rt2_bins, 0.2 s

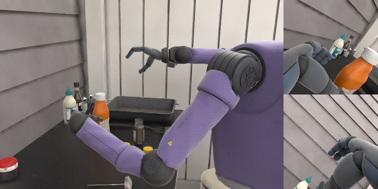R 607 228 318, 54 56 -63, 38 51 77, 66, tips 17 -1 105, 26 81 107, 7 81 107. L 572 459 131, 45 -81 -36, -88 -48 -1, 80, tips 17 8 105, 26 -88 107, 7 -88 107. Camera -365 842 488, 80 -54 -26, -55 -83 1

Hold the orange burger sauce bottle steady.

0 133 126 125 171 171 128 50 128 128 128 128 128 128 128 128 128 128 128 128 128 128 128 7 128 128 128 128 128 128 128 128 128
